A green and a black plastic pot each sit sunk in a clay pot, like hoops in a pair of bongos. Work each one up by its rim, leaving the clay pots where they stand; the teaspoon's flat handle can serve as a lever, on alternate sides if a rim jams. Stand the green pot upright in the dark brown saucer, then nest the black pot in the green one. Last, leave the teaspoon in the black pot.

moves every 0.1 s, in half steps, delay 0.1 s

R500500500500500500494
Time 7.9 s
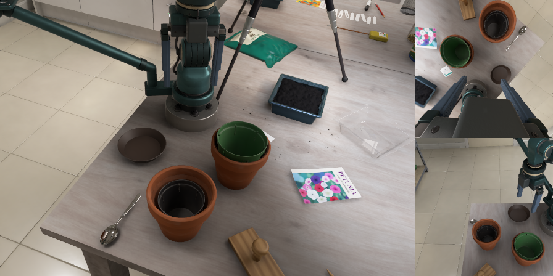C544 R499594383500600500402500482080

R503506498
R510512493500498497479
R522530487503496493500
R535548477502494489476
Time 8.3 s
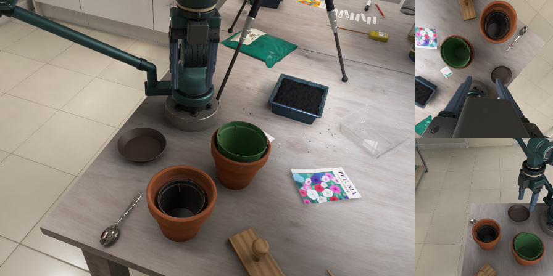C544 R501596382501600501402502481055

R549566468502492486500
R558578461502490482484
R558578461503492480500
R552570466503492483500
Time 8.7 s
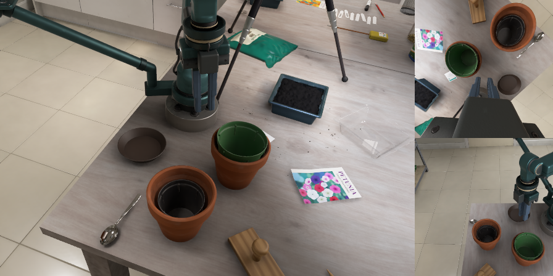C544 R510608377511599503404511476015

R539552475501494487500
R524532486
R513516491499498496500
hold
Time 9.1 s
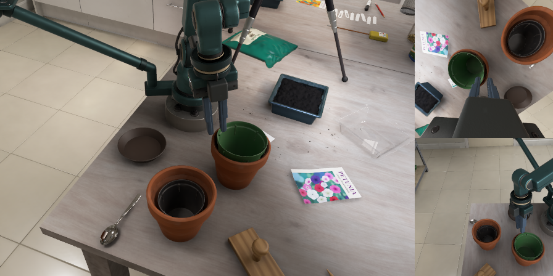C544 R515615373516599504405517474015

hold
hold
hold
R501510502
R501522502
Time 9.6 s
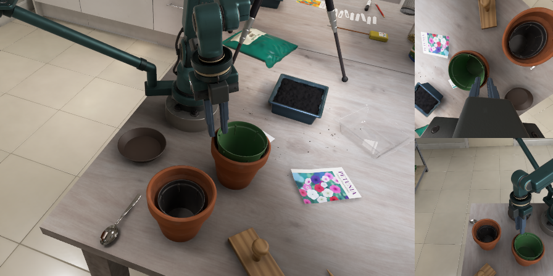C544 R515616373516599504405517473015

R503538500
R504546499
R504544499
R503536500
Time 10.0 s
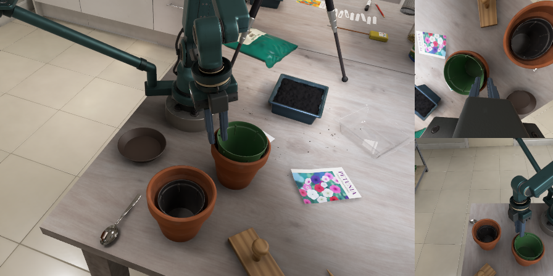C544 R516623373516599504405517473015

R501522502
R500512500
R500506500500500500485
hold
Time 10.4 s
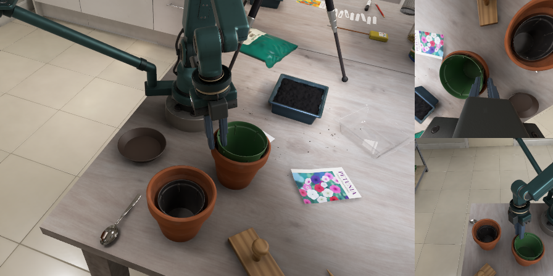C544 R516625373516599504405517473009

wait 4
R501504502
R501496502
R504490502
R504484502
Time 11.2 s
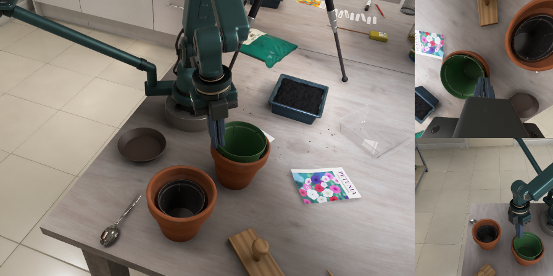C544 R516625373516599504405517473002

R504484502
hold
hold
hold
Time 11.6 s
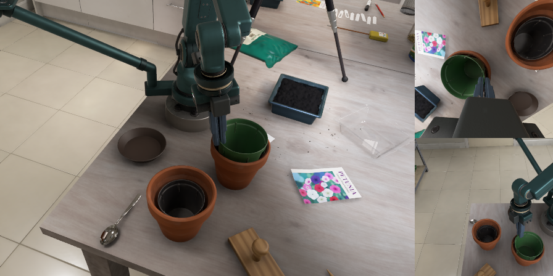C544 R517623373516599504405517473002

R500498500
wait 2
R500488500
R500472500
R500442500
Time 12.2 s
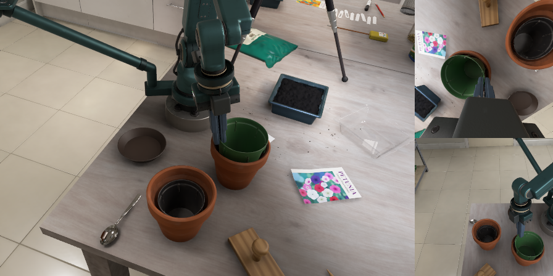C544 R517621373516599504405517473002

R497414500
R491392501500498500500
R477384506500496500500
R452396515502494499500
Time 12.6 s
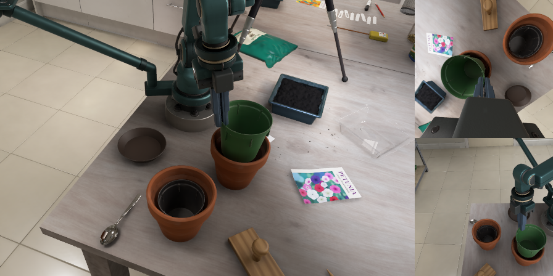C544 R515605373516599504405516472002

R423418522502492499500
R398460528500492500500
R383498531501492502500
R378528535501492502500
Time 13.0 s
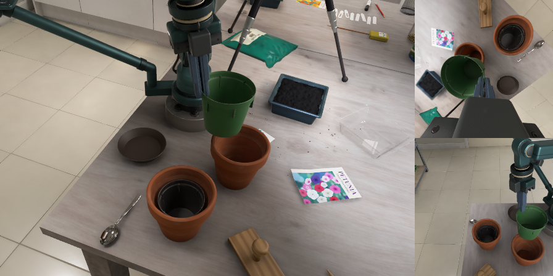C544 R500595377517598505407517468002

R379546534501492502500
R381556532501490502500
R384564530501490502500
R387572531501490502500
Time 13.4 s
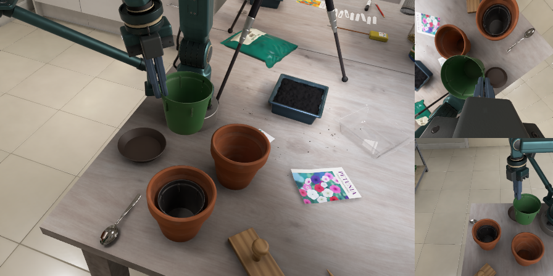C544 R481603383516598506408518464002

R394580530501492502500
R406590527501492502500
R420598522501492502500
R443594516
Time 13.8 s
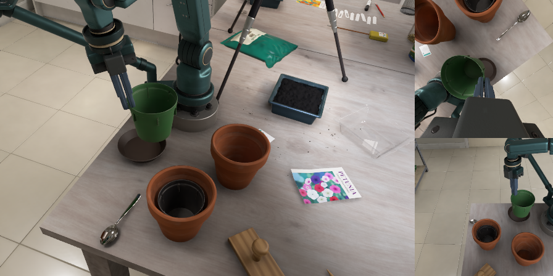C544 R464617387516598507410518460002

R465584510501494502500
R485564506
R495544503
R498526501
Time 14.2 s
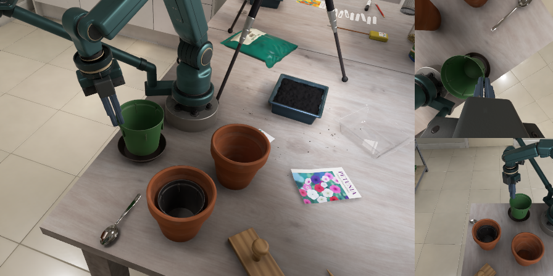C544 R460629388515599508411517457002

R498512501500500500514
hold
R500500500
hold
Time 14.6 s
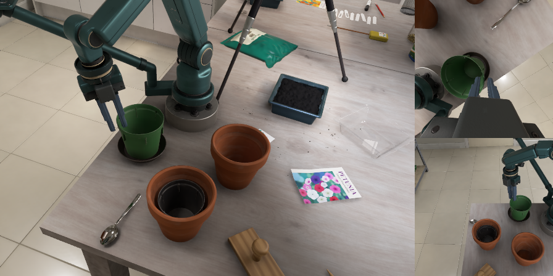C544 R460631389515599508411517457016

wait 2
R502488499498502501503
R505474494498504501500
R520456476497508502500
R538448454496514505505
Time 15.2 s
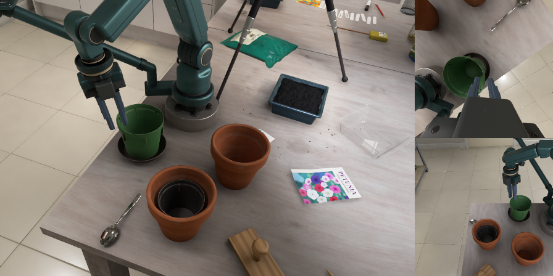C544 R461627387514599507410516459019

R558452430493520507500
R573464412490524507505
R583478402490526507500
R588488396490528507505
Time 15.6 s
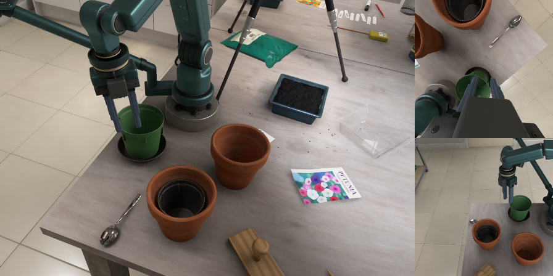C544 R472620374510599501405510470029

R590496395490528507500
R590498395489528505504
R588500396489528505500
R585500399489526505504
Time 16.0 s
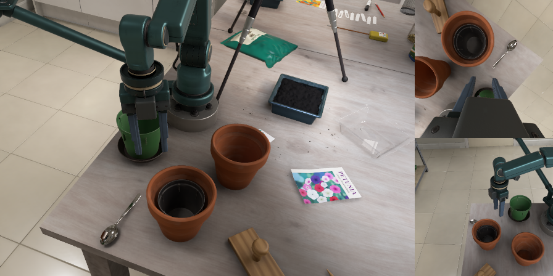C544 R486620357505600495401504485038

R576500410490524507500
R562500425492520506500
R542500448494514502500
R525500470496508501500
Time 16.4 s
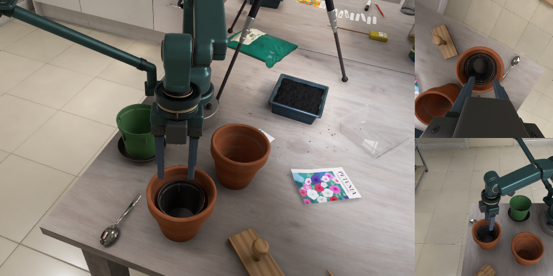C544 R498619343500600491400500498042

R512500486
hold
hold
hold
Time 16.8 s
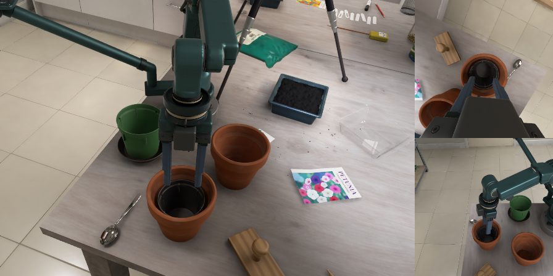C544 R499619342500599489400500499042

R499514498
R499530498
R500552500
R500566500
R500562500
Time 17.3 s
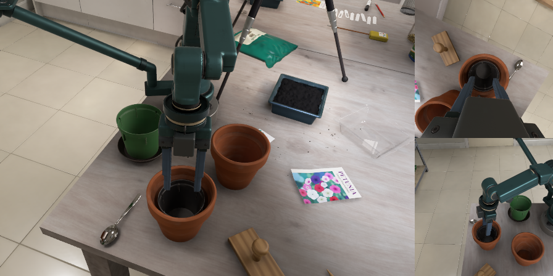C544 R499625342500599489400500499042

R500550500
R500528500
R500512500500500500516
hold
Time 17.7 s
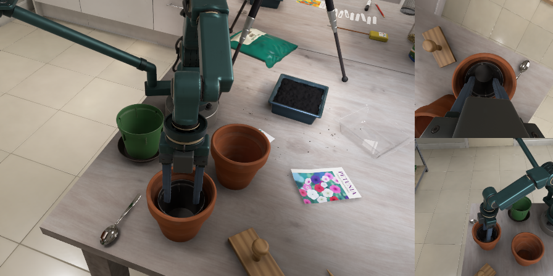C544 R499633342500599490400500499042

hold
hold
R500500500500500500504
R500490500
R500476500
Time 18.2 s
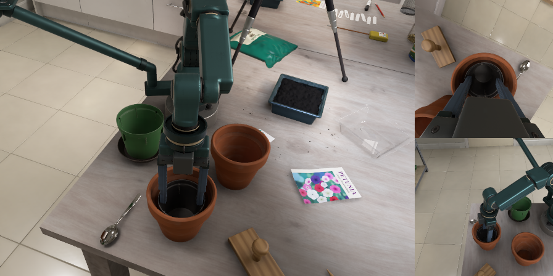C544 R499633342500599490400500499057

R500448500
R500424500
R500400500
R500388500
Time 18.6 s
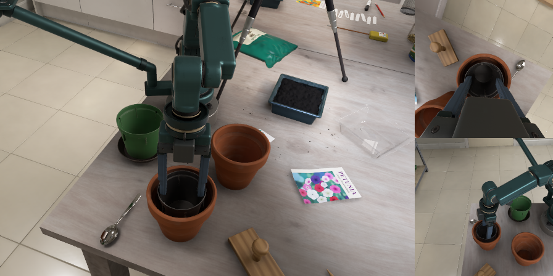C544 R499622341500599490400500499057

R500392500
R501408502
R501438502
R500466500
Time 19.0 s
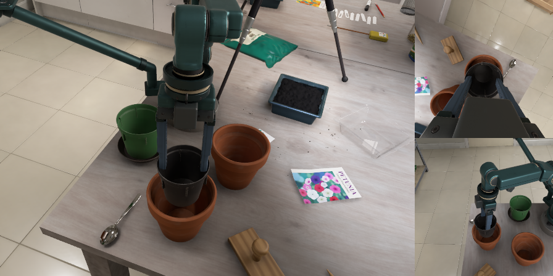C544 R499605342500599489400500499057

R500486500
hold
R500498500
hold
hold
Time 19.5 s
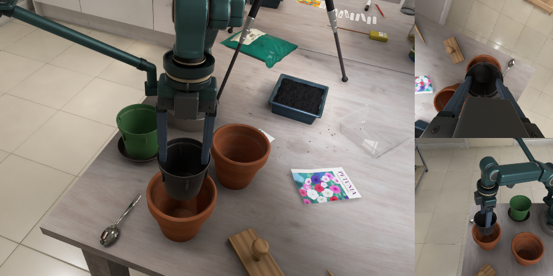C544 R499604341500599490400500499057

hold
R494498509
R487498524
R473496548
R460494572
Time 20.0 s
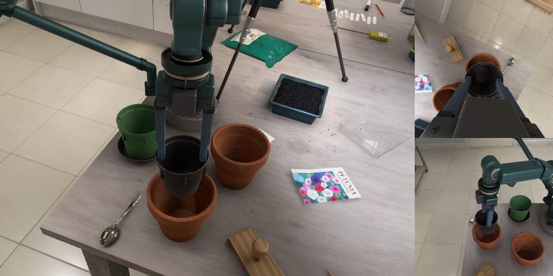C544 R497603345500599490400500499057

R451492593
R443490606
R440490613500500500500
R440492616
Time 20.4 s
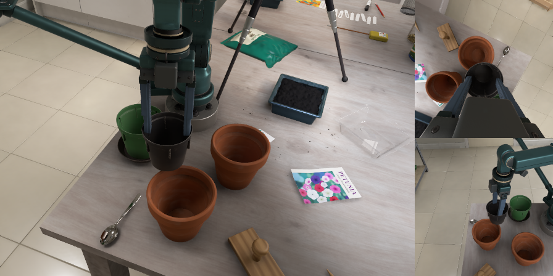C544 R488602361500599489400500499057

R439494619500500500500
R438498617
R440510616501500502500
R442528609501500502500
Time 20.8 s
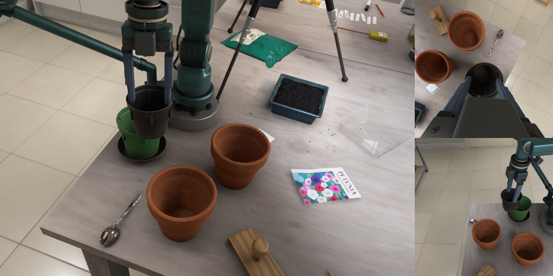C544 R478601381501599487400501499057

R453554589
R466574566
R480582538
R491578519
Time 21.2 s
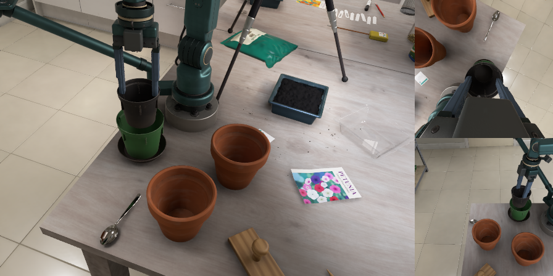C544 R472612393501599487400500499057

R497572507
R498568501
R500564500
R500560500
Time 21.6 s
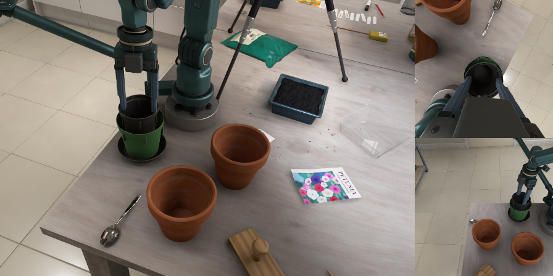C544 R471624394500599488400500499057

R500548500
R500536500
R500522500
hold
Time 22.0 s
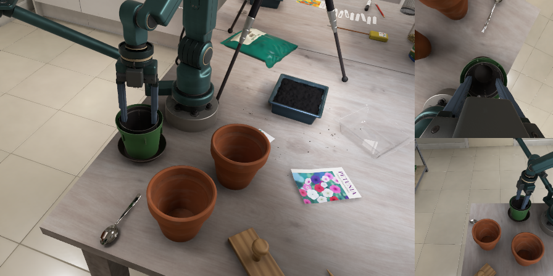C544 R471630394500599488400499499056

R502510503502500499490
R502508503500500497490
R500504500499500498496
hold
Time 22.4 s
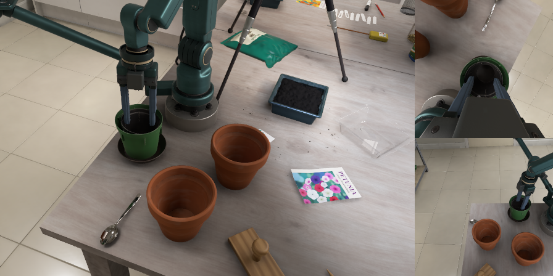C544 R471632394500599488400500499042

R500498500500500500500
hold
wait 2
R499492498500500500505
R499484498500500500510
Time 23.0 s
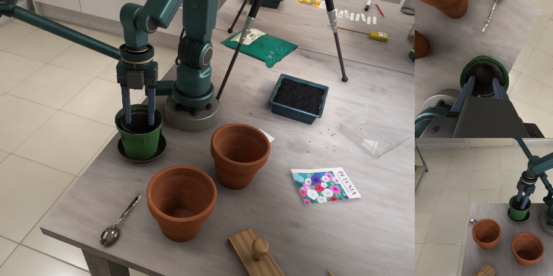C544 R471631394500599488400500499042

R497476500
R497476500
R497482500
R497492500500500500520
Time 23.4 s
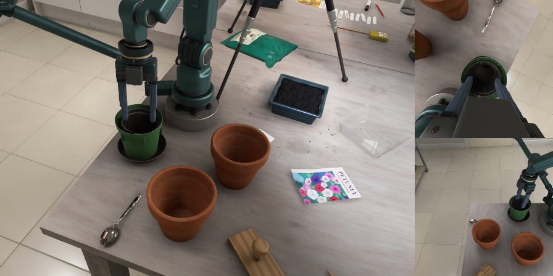C544 R471628394500599488400500499052

hold
hold
R500504500
R500508500
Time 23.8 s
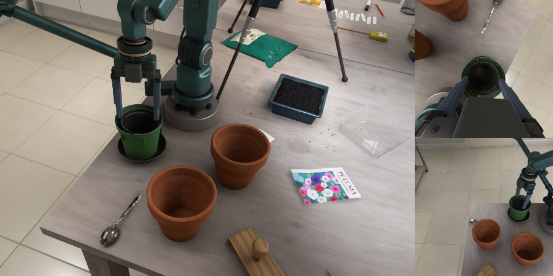C544 R470627394500599488400500499072

R500512500
R500514500
R500514500
R501512502
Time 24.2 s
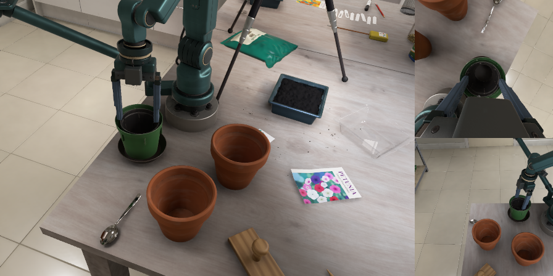C544 R470629394500599488400500499072

R503510500
hold
hold
hold
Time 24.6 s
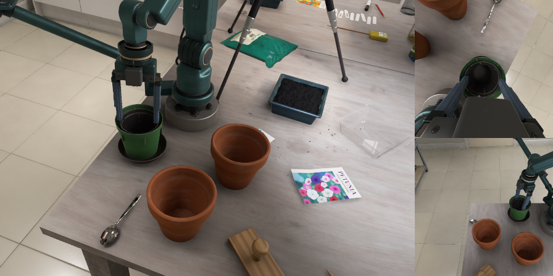C544 R470629394499599487400499499072

R502496499
R501482492500502497490
R502468464497510495500
R499464432493518493487
R499486401490524492500
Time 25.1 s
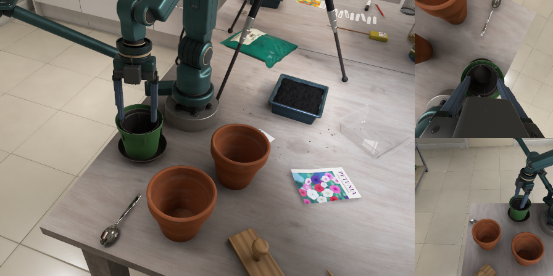C544 R470625389501599486400501503050

R498516382487528492488
R498544372486530490500
R497556370486530490488
R497562370486528490500
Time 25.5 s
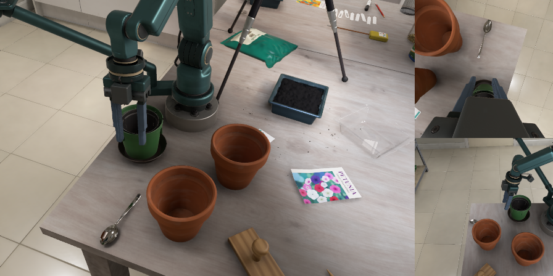C544 R470630369503598480402507520026

R496562373487528492491
R497556387488524494500
R496546407489520495500
R498530438490514497500
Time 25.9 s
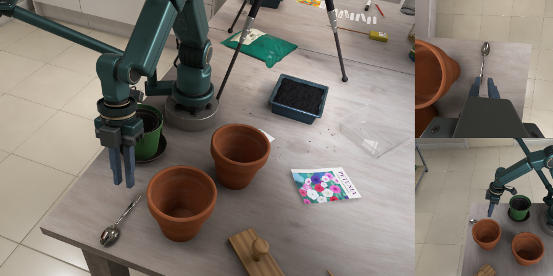C544 R469640350503596474406512533017

R499518464
R500508483
hold
hold
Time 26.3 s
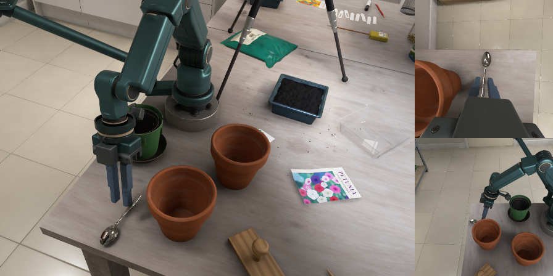C544 R469642345503596471408514536017

hold
R500510500
R499522498
R499538496
R500548493
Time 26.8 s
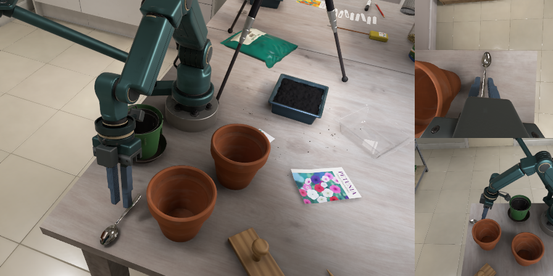C544 R469644345503596471408514536017

R500546493
R501536494
R500520497
hold
